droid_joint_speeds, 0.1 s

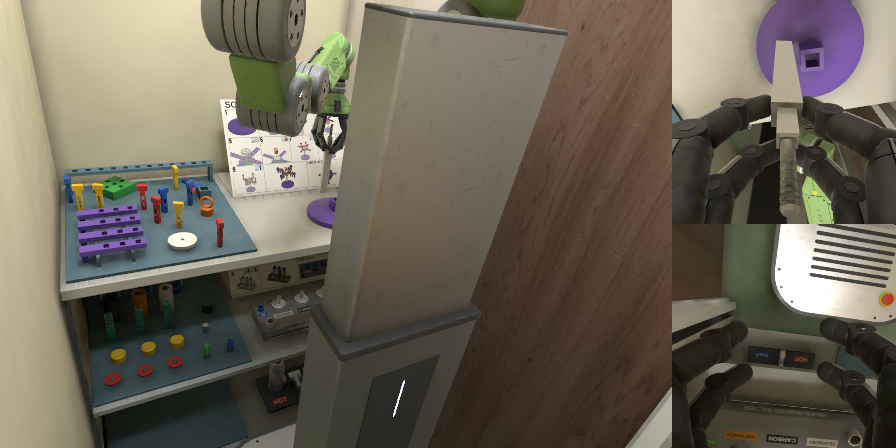R joints -4 -21 7 76 155 88 58, 215 -186 665, -21 0 -98, -17 99 3, 50, tips 18 -33 147, 18 33 147, -18 33 147, -18 -33 147. L joints -40 33 43 27 127 146 -119, 474 -164 1055, -17 3 -98, -21 -98 0, 13, tips 18 16 146, 18 -14 145, -18 -5 145, -18 5 145. Torso joints 829. Base. Camera -535 403 1469, 74 -46 -49, -46 -88 13

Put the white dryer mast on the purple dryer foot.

[0.00, 0.00, 0.00, 0.00, 0.00, 0.00, 0.00, 0.60, 0.000, 0.000, 0.000, 0.000, 0.000, 0.000, 0.000, 0.000, 0.000, 0.000, 0.000, 0.000, 0.00, 0.00, 0.00, 0.00, 0.00, 0.00, 0.00, 1.00, 0.000, 0.000, 0.000, 0.000, 0.000, 0.000, 0.000, 0.000, 0.000, 0.000, 0.000, 0.000, 0.000, 0.000, 0.000, 0.00]
